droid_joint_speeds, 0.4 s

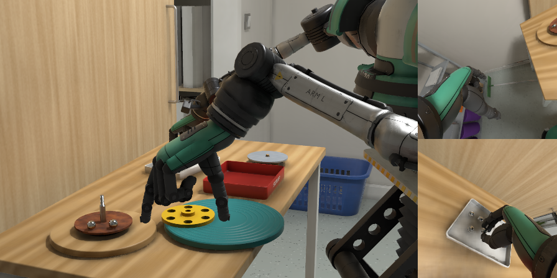R joints 53 88 -81 81 59 -31 56, 420 -638 841, -2 0 -100, 78 -63 -2, 10, tips 15 34 124, 24 61 126, 6 57 125, -10 43 57, -22 41 52. L joints 43 67 -44 136 45 -82 59, 421 200 1002, 0 0 -100, -100 0 0, 64, tips 15 7 124, 15 -100 125, 6 -44 74, -10 -40 66, -21 -39 60. Torso joints 306. Base. Camera 423 933 1292, -5 -97 -25, -100 5 -1

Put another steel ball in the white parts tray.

[-0.05, -0.08, -0.02, -0.09, -0.05, 0.07, 0.06, 1.00, -0.001, -0.007, 0.003, 0.001, 0.007, 0.003, 0.000, 0.000, 0.000, 0.000, 0.000, 0.000, 0.000, 0.000, 0.000, 0.00, 0.00, 0.00, 0.00, 0.00, 0.00, 0.00, 0.34, 0.000, 0.000, 0.000, 0.000, 0.000, 0.000, 0.000, 0.000, 0.000, 0.000, 0.000, 0.000, 0.000, 0.000, 0.000, 0.000, 0.000, 0.000, 0.000]
